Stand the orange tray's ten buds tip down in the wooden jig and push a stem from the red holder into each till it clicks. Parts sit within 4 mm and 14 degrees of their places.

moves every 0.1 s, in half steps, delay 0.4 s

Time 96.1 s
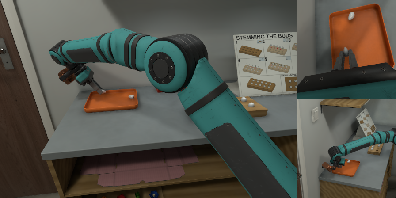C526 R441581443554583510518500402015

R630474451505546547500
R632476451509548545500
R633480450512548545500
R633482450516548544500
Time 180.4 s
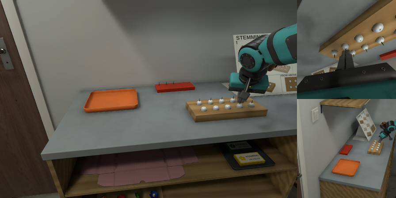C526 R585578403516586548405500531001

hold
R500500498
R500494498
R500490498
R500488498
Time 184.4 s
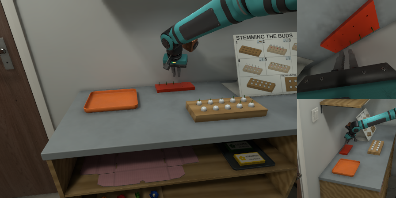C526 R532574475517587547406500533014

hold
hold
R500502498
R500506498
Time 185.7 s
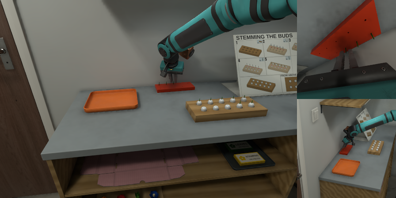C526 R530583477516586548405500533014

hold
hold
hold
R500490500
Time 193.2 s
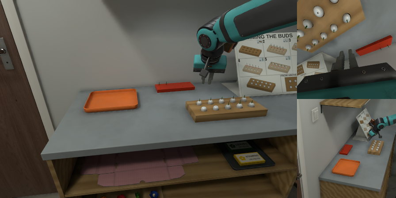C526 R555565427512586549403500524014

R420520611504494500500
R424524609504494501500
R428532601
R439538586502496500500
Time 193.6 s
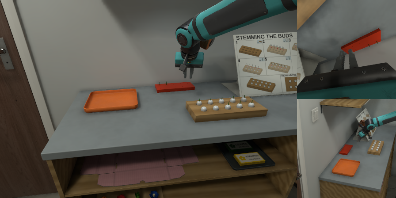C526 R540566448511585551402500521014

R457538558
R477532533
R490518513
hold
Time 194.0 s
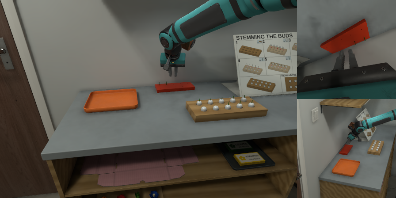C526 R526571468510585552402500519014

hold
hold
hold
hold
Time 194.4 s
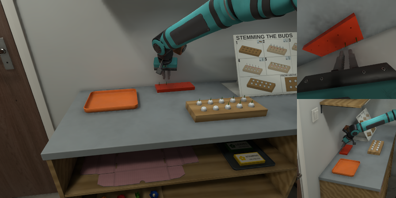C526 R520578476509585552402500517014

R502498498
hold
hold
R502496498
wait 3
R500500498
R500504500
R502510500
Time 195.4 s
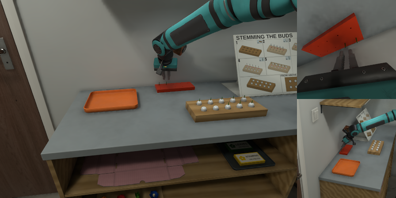C526 R520578476509585552402500517014

R502516502
R502518500
R502518500
R502514498
R502508498
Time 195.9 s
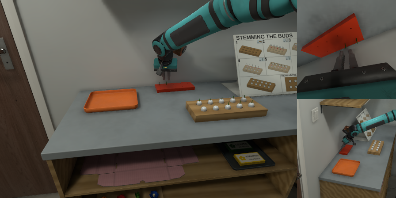C526 R520579476509585552402500517014

R500502498
hold
R500498498500500500486
hold
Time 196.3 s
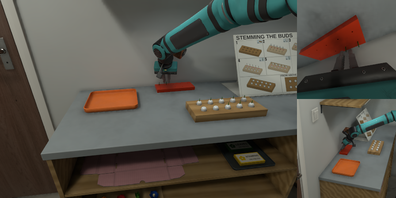C526 R520582477509585552402500517014

hold
hold
hold
hold
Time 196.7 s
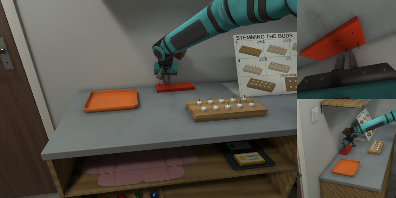C526 R520583477509585552402500517002

R502492498
R502484498
R500474498
R501464496
R506452485
R517440468
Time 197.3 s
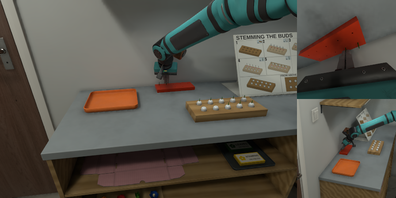C526 R520583477509585552402500517001

R534434437
R549436411
R558448390
R562460382
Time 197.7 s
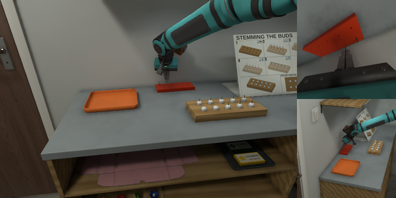C526 R521576475509585552402500517001

R562470380
R564478379
R564484379
R564488379
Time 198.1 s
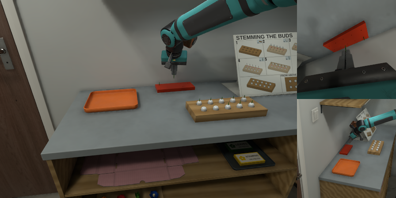C526 R529566459509584553402500517001

R565494377
R565500377
R565508377
R562518380
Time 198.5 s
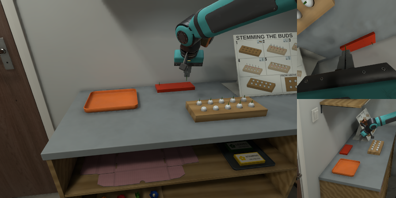C526 R541562437509584553401500517001

R556530392
R547540408
R532542440
R517538468
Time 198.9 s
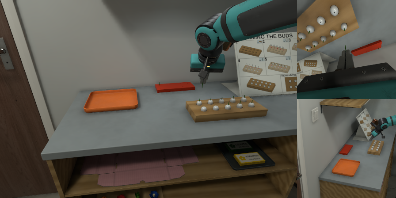C526 R553563415509584553401500517001

R506522489
R503508496500500500500
hold
hold
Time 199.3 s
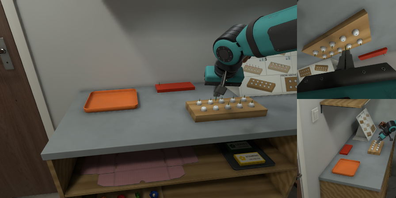C526 R560570400509584553402500517001

R500498498
R500500498
R500502500
R502504500
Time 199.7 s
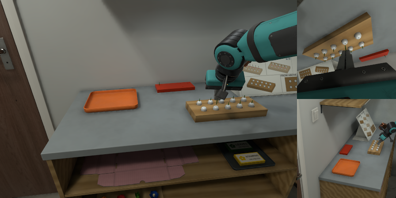C526 R561572400509585553402500517001

R502508500
R502508498
R500510498
R500510498
R500512500
R502512500
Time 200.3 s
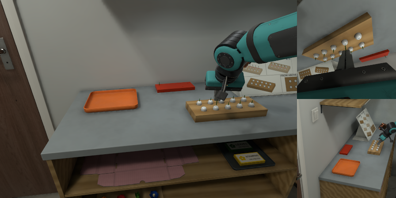C526 R561573400509585553402500517001

R502512500
R502512500
R502512498
R500510498
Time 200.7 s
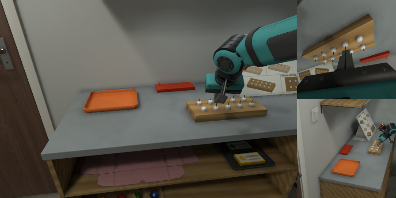C526 R561576400509585553402500517001

R500508498
R500506498
hold
hold
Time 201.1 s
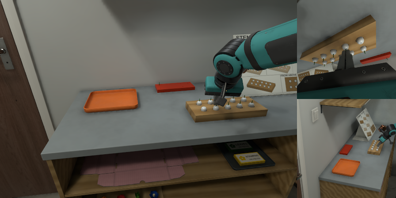C526 R561578400509585553402500517001

R500500498
R500496498
R500490498
R500488498
hold
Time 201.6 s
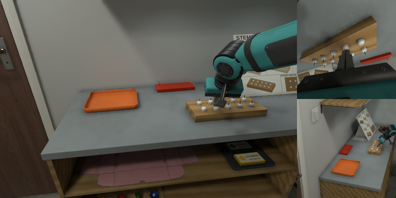C526 R561579400509584553402500517001

hold
hold
R502500498
R502504498
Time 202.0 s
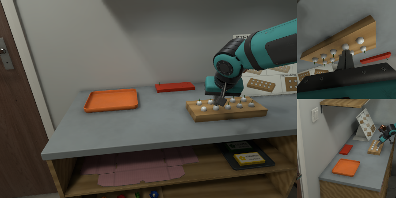C526 R561578400509584553402500517001

R500506498
R500504500500500500513
hold
hold
hold
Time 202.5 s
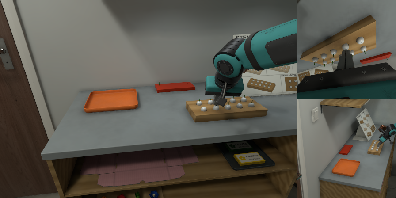C526 R561578400509585553402500517001

R500496498
R500486498
R498474500
R490456513
R479444531
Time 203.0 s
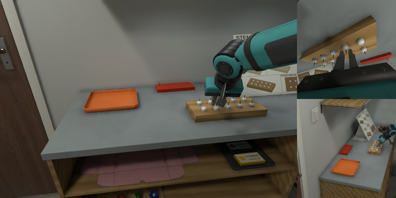C526 R561578400509585553402500517014

R458446562500502500500
R441456588500504500500
R428470608498504500500
R424480612498504500500
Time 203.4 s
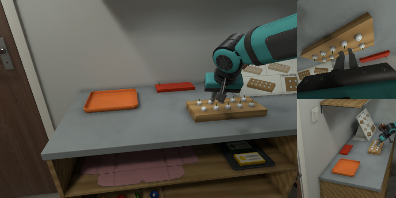C526 R560573402509585553401500517014

R421488612500504502500
R422494613500506502500
R423500613500506502500
R423506613
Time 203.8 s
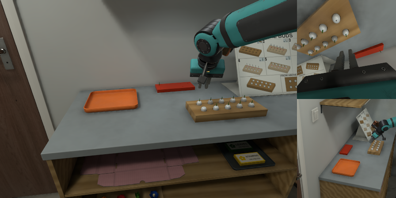C526 R549566418510585551402500519014

R422510612500504500500
R423514612500504500500
R424520613500506500500
R427526610500504502500
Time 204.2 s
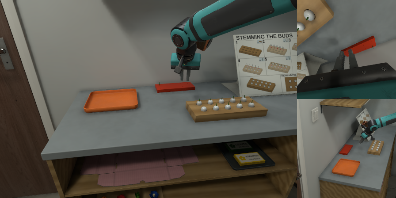C526 R535566439512586550403500523014

R433534601500504502500
R441538586
R459538559
R478530532
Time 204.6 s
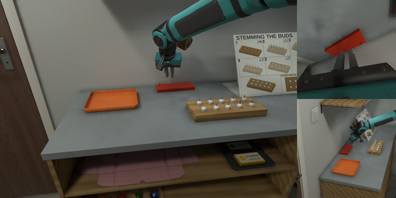C526 R521569460514586549403501526014

R493516512
hold
hold
hold
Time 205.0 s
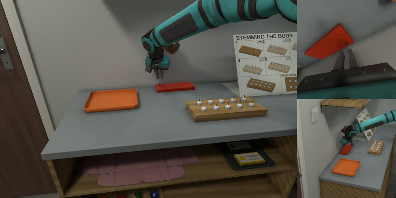C526 R511576474514587548404500527014

R500502498
R500508498
R502516498
R502522498
R502520498
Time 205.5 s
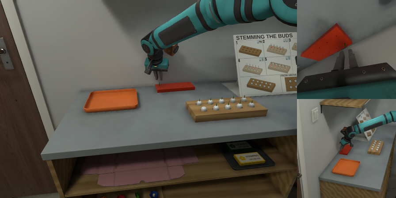C526 R510578475513586549404500527014

R502514498
R502506498
hold
hold
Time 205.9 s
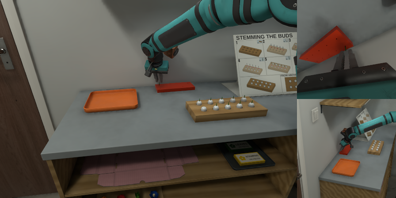C526 R510582475513586549404500527014

R500498500500502500486
hold
R500498500500500500500
hold
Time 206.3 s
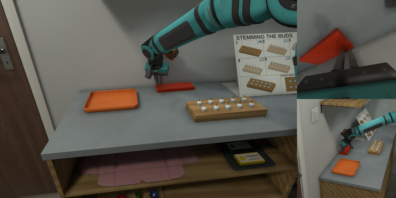C526 R510583475513586549404500527014

hold
hold
R500490498
R500484498
R502474498
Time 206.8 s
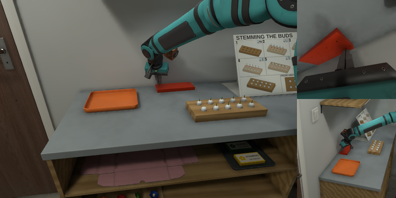C526 R510583475514586548404500527001

R502466496
R509450485
R517438467
R533434438500496500500
R545440411500494500500
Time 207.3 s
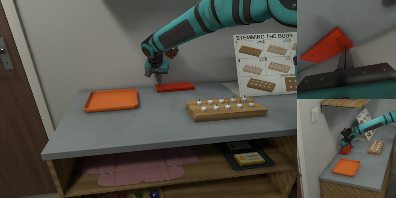C526 R510581475514586548404500527001

R555450392500492500500
R559458385500492500500
R561470382500492500500
R561476379500492500500
